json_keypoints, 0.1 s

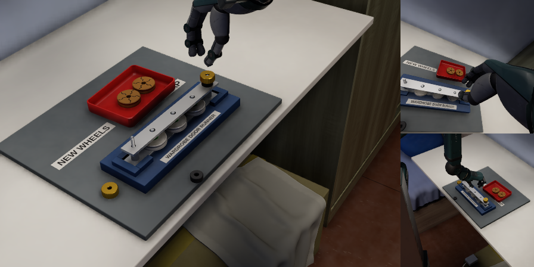R 257 -419 168, 24 -1 -97, 9 -99 4, 20, tips 16 32 123, 24 67 125, 6 67 125. Base. Camera 600 249 639, -34 -68 -65, -88 47 -3
{"arm": {"points": [228.8, -417.8, 284.2, 255.4, -399.5, 166.9, 259.1, -439.5, 168.4], "thumb": [15.7, 31.6, 122.9], "index": [23.5, 66.8, 124.8], "middle": [6.5, 66.9, 124.5]}, "base": [0.0, 0.0, 0.000]}

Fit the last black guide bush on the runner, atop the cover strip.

{"arm": {"points": [260.5, -386.6, 276.4, 276.1, -361.0, 157.5, 288.3, -409.7, 159.2], "thumb": [14.9, 24.0, 124.4], "index": [24.0, 69.6, 125.5], "middle": [6.4, 69.1, 125.4]}, "base": [-0.1, 0.0, -0.001]}
